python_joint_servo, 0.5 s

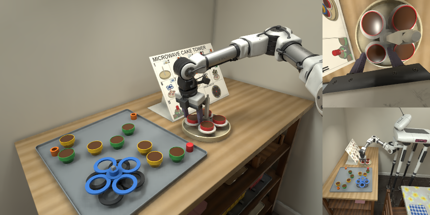R joints 44 102 -96 116 -88 93 158, 672 48 55, 2 -26 -97, -100 -6 0, 61. Torso joints 633. Base. Camera 179 615 482, 69 -56 -46, -65 -76 -4
arm.servo_j([0.762, 1.776, -1.682, 2.027, -1.535, 1.622, 2.754])
arm.gripper.move(0.061)
torso.move(0.633)
base.move(0.000, 0.000, 0.000)

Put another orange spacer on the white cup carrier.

arm.servo_j([0.647, 1.865, -1.627, 1.878, -1.471, 1.718, 2.614])
